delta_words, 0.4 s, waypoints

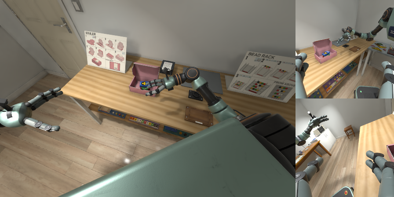R 4 441 372, -94 31 -14, 1 44 90, 99, tips 0 -59 146, 12 57 146, -12 58 147. L -345 346 201, 89 21 40, 41 0 -91, 126, tips 0 90 136, 12 -89 137, -12 -89 137. Base. Head -22 55. Camera 672, 0 82 57, 100 0 0

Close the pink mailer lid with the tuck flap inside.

R left 2 tipaway 0 open 1t500500500i500501500m500500500 L left 3 down 1 tipaway 0t500500500i500500500m500500500 B567559382 E501500
